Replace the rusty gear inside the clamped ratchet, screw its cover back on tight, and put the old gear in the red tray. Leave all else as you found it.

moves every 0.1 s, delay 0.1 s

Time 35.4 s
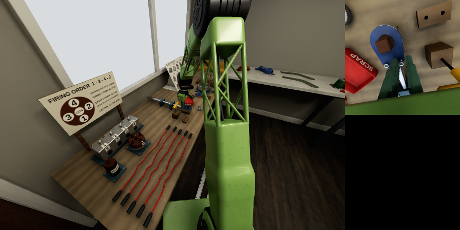C540 R519635440500600500454500411015e531490359 E496540

hold
hold
hold
R500500500500500500492
hold
hold
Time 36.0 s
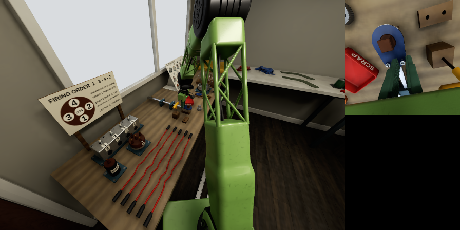C540 R520635440500600500454500411014e531490359 E496540

hold
R500500500500491500500
R500500500500474500497
R500500500500463500500
R500500500500460500500
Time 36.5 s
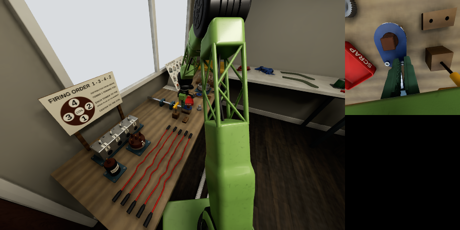C540 R520635440500600500471500404009e531490359 E496540

R500500500500460500500
R500500500500461500500
R500500500500461500500
R500500500500460500500
R500497500500470500500
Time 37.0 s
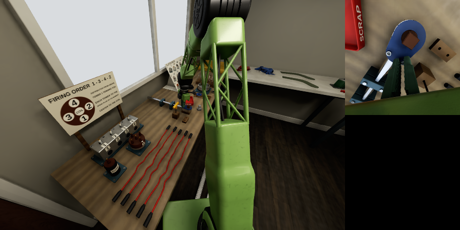C540 R520635440500600500545500411009e531490359 E496540

R500491500500487500500
R500483497500496500500
R500476491500497500500
R502487477500493500500
R503510461500487500500
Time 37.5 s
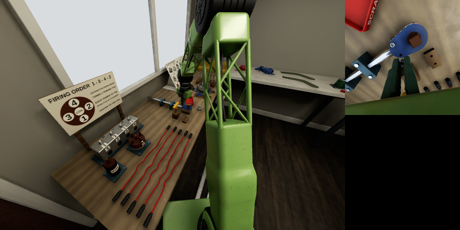C540 R520628438500600500569500428009e532487354 E496540

R504526453499484500500
R504528452500484500500
R503524459500487500500
R502517470499490500500
R501511483499494500500
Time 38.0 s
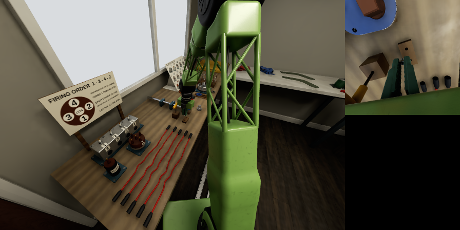C540 R522639415500600501586500449009e532482347 E496540

R501504493
hold
R500500501500500500500
hold
hold
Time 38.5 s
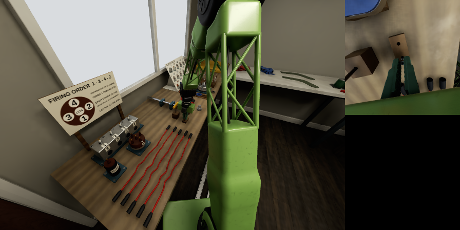C540 R522641411500600500589500454009e532482347 E496540

R500501501
R500504501
R500508500
R500509500
R500508500
R500506500
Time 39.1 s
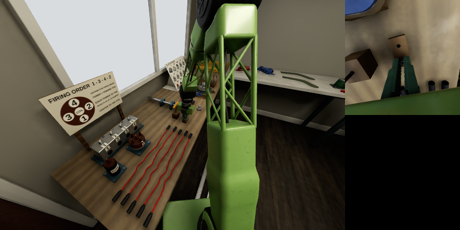C540 R522645411500600500589500454009e531484349 E496540

hold
hold
hold
R500500500500500500509
hold
hold
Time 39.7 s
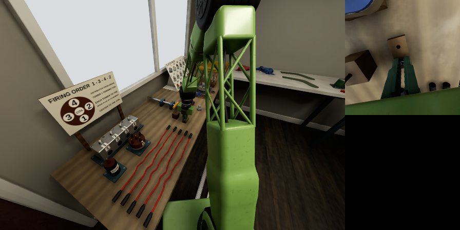C540 R522646411500600500589500454010e531485350 E496540

hold
R500498500
R501489502500503500500
R501480507500508500500
R500477516500520500500
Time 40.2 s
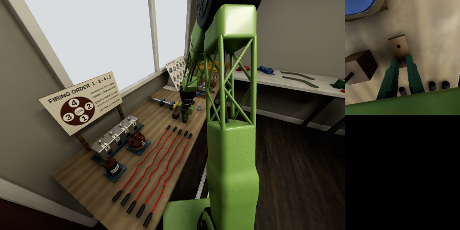C540 R522644411500600500588500452018e532484349 E496540

R500480525500531500500
R501482529500536500500
R502481530500537500500
R501481529500536500500
R501482529500536500500
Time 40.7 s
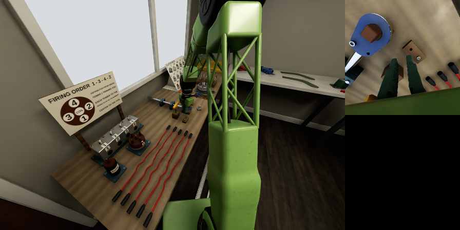C540 R523632424500600500549500413018e533483348 E496540

R500482529500536500500
R501484529501536500500
R501488529501536500500
R501497527500534500500
R501516521500527500500
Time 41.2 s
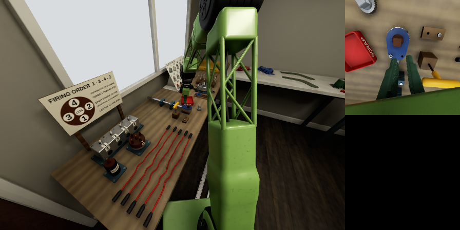C540 R523623441500600500481500402018e534486352 E496540

R501530514500518500500
R500531507500508500500
R500523502501502500500
R500511500
R500503500
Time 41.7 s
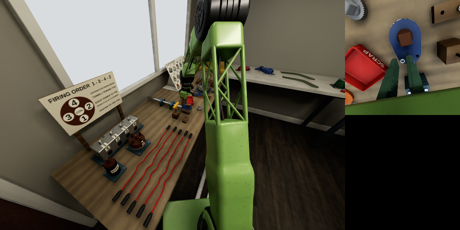C540 R523635447500600500454500411018e533493363 E496540

hold
hold
R502500503500500500497
R504500506
R508501500
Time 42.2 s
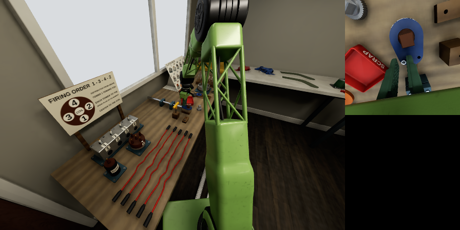C540 R524636448500600500454500411017e533494364 E496540

R511501494
R507500492
R499500493
R490500497
R486500501
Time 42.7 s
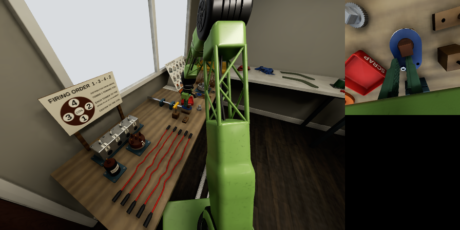C540 R526636445500600500454500411016e535492362 E496540

R484500506
R486500508
R492500508
R500500507
R509500504
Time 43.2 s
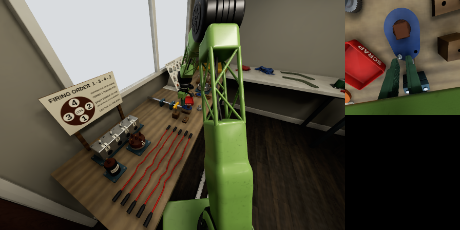C540 R520636449500600500454500411015e531494364 E496540

R514501499
R516501494
R515501492
R508500491
R500500492
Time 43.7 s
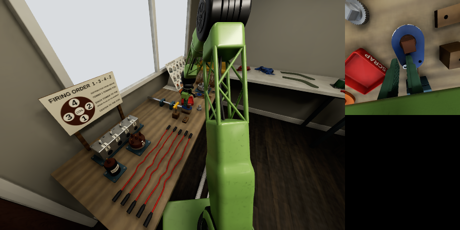C540 R526636446500600500453500411015e534493363 E496540

R491500497
R486500502
R484500506
R486500508
R492500508
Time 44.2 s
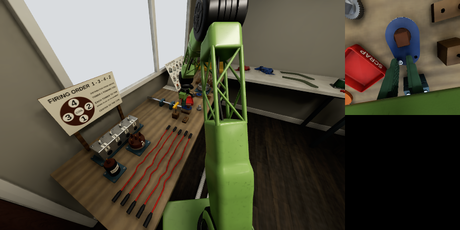C540 R521636447500600501453501411016e532493363 E496540

R500500507
R509500504
R514501499
R516501494
R515501492
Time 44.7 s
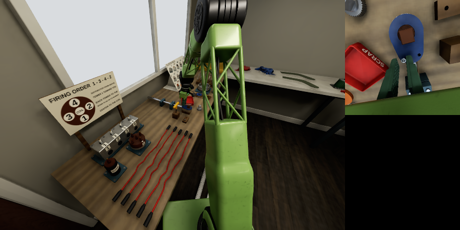C540 R524636448500600500454500411017e533494365 E496540

R508500491
R500500492
R491499497
R486500502
R484500506
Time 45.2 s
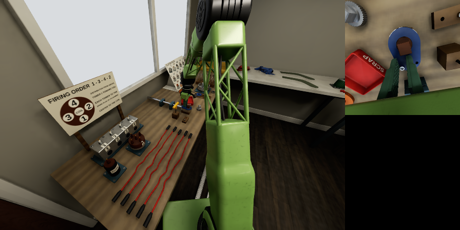C540 R524636446500600500453500412017e533493362 E496540

R486500508
R492500508
R500500507
R509500504
R514501499
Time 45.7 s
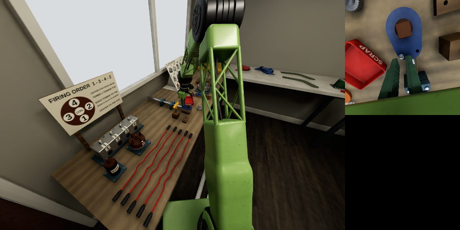C540 R521636449500600500454500411015e531494365 E496540

R516501494
R515501492
R508500491
R500499492
R491498497
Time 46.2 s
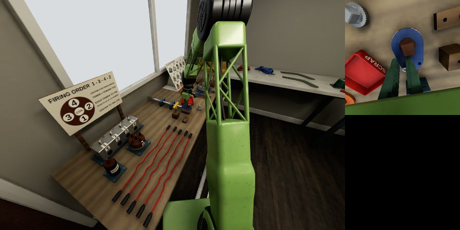C540 R526636445500600500454500411015e535493363 E496540

R487498502
R491499505
R499499505
R502499503
hold
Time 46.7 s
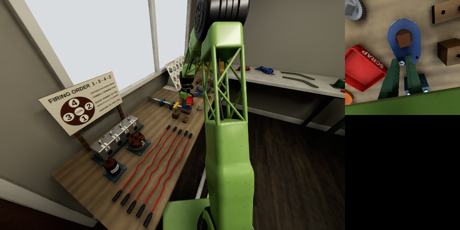C540 R523635447500600500454500411015e533493363 E496540

hold
R500500500500500500492
hold
hold
hold
R500500500500497500500
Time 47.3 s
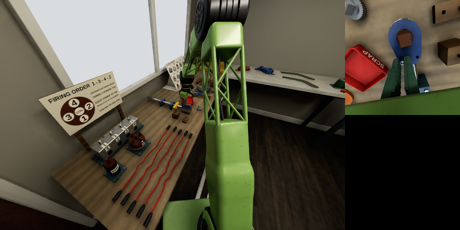C540 R523635447500600500454500411009e533493363 E496540

R500500500500482500497
R500500500500467500500
R500500500500461500500
R500500500500461500500
R500500500500461500500
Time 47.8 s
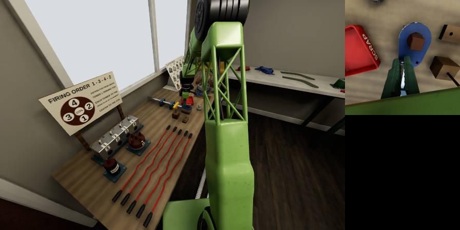C540 R523635447500600500501500400009e533493363 E496540

R500500500500460500500
R500500500500460500500
R500498500500464500500
R500493500500478500500
R500486499
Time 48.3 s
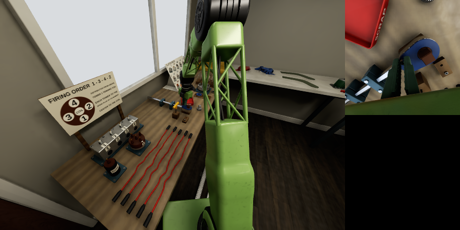C540 R523635447500600500566500425009e533493363 E496540

R500476495500498500500
R501474487500496500500
R503494469500490500500
R504518454500484500500
R504529449499483499500
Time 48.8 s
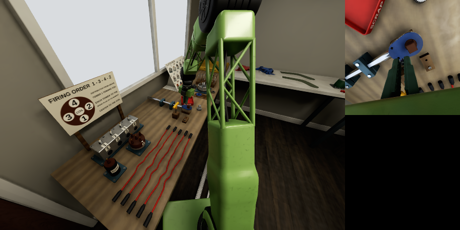C540 R524628437500600500576501435009e534487354 E496540

R504529453500484499500
R503526466500488500500
R502519479499493500500
R501510490499497500500
hold
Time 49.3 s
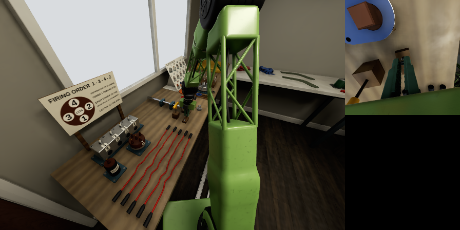C540 R526641418500600500589500453009e534484350 E496540

hold
hold
R500505500
R499509500
R499510501
R500508500
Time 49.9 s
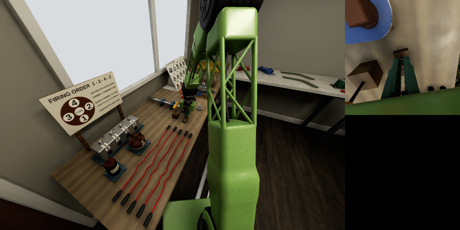C540 R526644418500600500589500454009e534485352 E496540

R501505500
R500502500
hold
hold
R500500500500500500509
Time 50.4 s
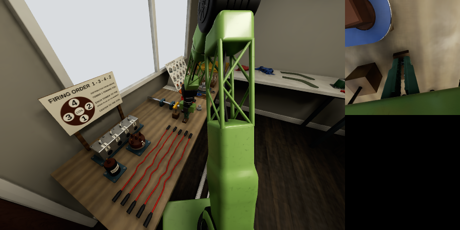C540 R526646418500600500589500454009e533487354 E496540

hold
hold
hold
R500494501500500500504
R500483503
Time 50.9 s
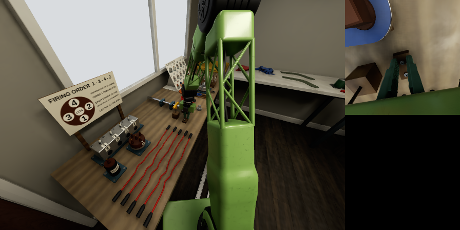C540 R526645418500600500589500454022e534486353 E496540

R501471512500500500528
R503463526
R503460535500500500540
R503459538500500500538
R503476535500500500539
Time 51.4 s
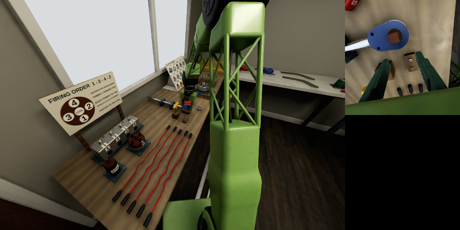C540 R527627430500600500589500454063e535483348 E496540

R503506528
R501525518
R500528508
R500520501
R500510500
